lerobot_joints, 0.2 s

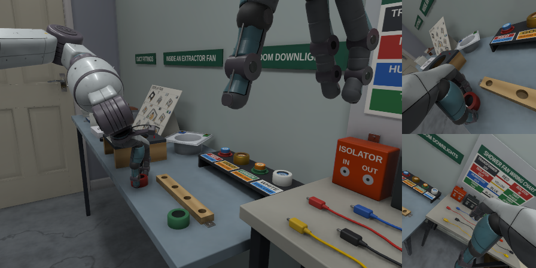R joints 41 109 10 132 91 -66 48, 551 -369 356, 0 0 -100, 100 0 0, 119, tips 21 -14 152, 30 130 154, 6 130 155. L joints 132 48 -124 133 54 -97 145, 576 237 27, 2 2 -100, -57 -82 -3, 52, tips 22 -18 153, 30 -89 155, 6 -91 155. Torso joints 382. Base. Camera 332 -561 379, 49 83 -25, 86 -50 1
{"right_j1.pos": 41.4, "right_j2.pos": 108.6, "right_j3.pos": 9.7, "right_j4.pos": 131.9, "right_j5.pos": 90.8, "right_j6.pos": -65.7, "right_j7.pos": 47.5, "right_grip.pos": 100, "right_thumb_x.pos": 21.3, "right_thumb_y.pos": -13.6, "right_thumb_z.pos": 151.9, "right_index_x.pos": 29.9, "right_index_y.pos": 129.6, "right_index_z.pos": 153.6, "right_middle_x.pos": 5.7, "right_middle_y.pos": 130.3, "right_middle_z.pos": 154.5, "left_j1.pos": 132.4, "left_j2.pos": 47.9, "left_j3.pos": -124.0, "left_j4.pos": 133.2, "left_j5.pos": 54.0, "left_j6.pos": -97.3, "left_j7.pos": 144.7, "left_grip.pos": 43, "left_thumb_x.pos": 21.5, "left_thumb_y.pos": -17.9, "left_thumb_z.pos": 153.4, "left_index_x.pos": 29.7, "left_index_y.pos": -89.4, "left_index_z.pos": 154.9, "left_middle_x.pos": 6.0, "left_middle_y.pos": -90.6, "left_middle_z.pos": 154.7, "t1.pos": 381.7, "forward.pos": 0.0, "left.pos": 0.0, "turn_left.pos": 0.0}

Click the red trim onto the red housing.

{"right_j1.pos": 41.4, "right_j2.pos": 108.5, "right_j3.pos": 9.7, "right_j4.pos": 131.9, "right_j5.pos": 90.8, "right_j6.pos": -65.7, "right_j7.pos": 47.5, "right_grip.pos": 100, "right_thumb_x.pos": 21.2, "right_thumb_y.pos": -13.5, "right_thumb_z.pos": 151.9, "right_index_x.pos": 30.0, "right_index_y.pos": 129.5, "right_index_z.pos": 153.6, "right_middle_x.pos": 5.7, "right_middle_y.pos": 130.2, "right_middle_z.pos": 154.5, "left_j1.pos": 132.4, "left_j2.pos": 47.9, "left_j3.pos": -124.0, "left_j4.pos": 133.2, "left_j5.pos": 54.0, "left_j6.pos": -97.3, "left_j7.pos": 144.7, "left_grip.pos": 40, "left_thumb_x.pos": 21.6, "left_thumb_y.pos": -17.6, "left_thumb_z.pos": 153.4, "left_index_x.pos": 29.7, "left_index_y.pos": -85.1, "left_index_z.pos": 154.9, "left_middle_x.pos": 6.0, "left_middle_y.pos": -85.6, "left_middle_z.pos": 154.7, "t1.pos": 381.7, "forward.pos": 0.1, "left.pos": 0.0, "turn_left.pos": 0.0}
